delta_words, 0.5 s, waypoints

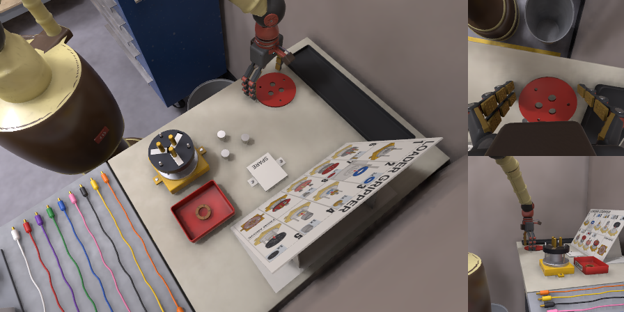R 59 777 616, 0 100 0, 67 0 74, 132. Base. Camera 784, -5 91 41, 100 5 0

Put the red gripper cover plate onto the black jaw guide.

R right 7 down 8 near 7 B500500500
